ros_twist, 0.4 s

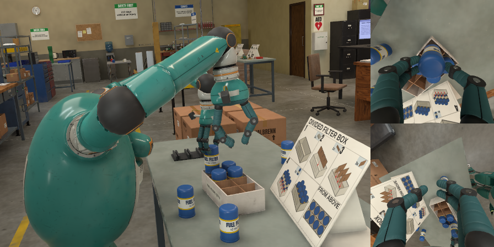R 380 -406 320, 11 -6 -99, -93 33 -13, 17, tips 0 -18 145, 12 16 146, -12 16 146. L 413 36 168, 1 -1 -100, 71 70 0, 46, tips 0 32 145, 12 -31 147, -12 -32 147. Base. Camera 120 -1267 576, 15 96 -23, 98 -17 -7

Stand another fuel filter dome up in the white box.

right_twist: {linear: {x: 0.000, y: 0.000, z: 0.000}, angular: {x: 0.00, y: 0.00, z: 0.00}}
right_gripper: {position: 0.018}
right_thumb: {thumb_x: 0.000, thumb_y: 0.000, thumb_z: 0.000}
right_index: {index_x: 0.000, index_y: 0.000, index_z: 0.000}
right_middle: {middle_x: 0.000, middle_y: 0.000, middle_z: 0.000}
left_twist: {linear: {x: 0.000, y: 0.000, z: -0.104}, angular: {x: 0.00, y: 0.00, z: 0.00}}
left_gripper: {position: 0.031}
left_thumb: {thumb_x: 0.000, thumb_y: 0.000, thumb_z: 0.000}
left_index: {index_x: 0.000, index_y: 0.000, index_z: 0.000}
left_middle: {middle_x: 0.000, middle_y: 0.000, middle_z: 0.000}
cmd_vel: {linear: {x: 0.000, y: 0.000}, angular: {z: 0.000}}
